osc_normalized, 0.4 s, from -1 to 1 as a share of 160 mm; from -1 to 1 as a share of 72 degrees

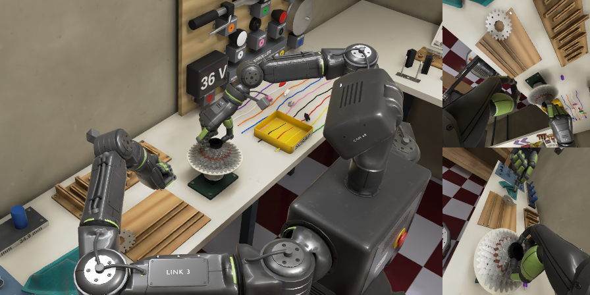R 495 -138 140, 0 -1 -100, 35 94 -1, 21, tips 18 22 107, 17 72 108, 6 45 63, -10 43 56, -22 42 51. L 468 66 226, -2 -98 -20, 11 -20 97, 0, tips 33 -78 94, 29 -110 121, 5 -40 64, -10 -38 59, -22 -38 55. Base. Camera -210 768 1067, 47 -62 -63, -77 -64 5

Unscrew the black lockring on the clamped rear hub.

[0.005, 0.007, -0.005, -0.001, -0.003, 0.579, 0.86, 0.000, 0.000, 0.000, 0.000, 0.000, 0.000, 0.000, 0.000, 0.000, 0.000, 0.000, 0.000, 0.000, 0.000, 0.000, -0.001, 0.002, 0.000, 0.000, 0.000, 0.000, 1.00, 0.000, 0.000, 0.000, 0.000, 0.000, 0.000, 0.000, 0.000, 0.000, 0.000, 0.000, 0.000, 0.000, 0.000, 0.000, 0.000, 0.000, 0.000]
